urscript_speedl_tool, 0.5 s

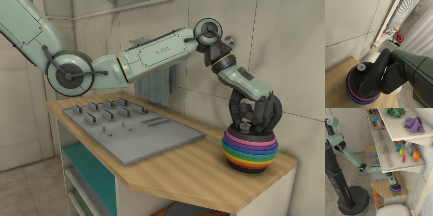R 237 210 557, 8 99 11, 76 1 -64, 18, tips 19 30 149, 20 81 150, 8 53 89, -13 48 79. Base. Camera 345, 0 29 96, 100 -1 0

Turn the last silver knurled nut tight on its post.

speedl(in_tool([-0.071, 0.016, -0.010, 0.00, 0.00, 0.00]), a=5)
rq_move(220)
set_thumb([0.001, 0.001, 0.000])
set_index([0.000, -0.004, -0.001])
set_middle([0.000, 0.000, 0.000])
set_ring([0.000, 0.000, 0.000])
set_base([0.000, 0.000, 0.000])
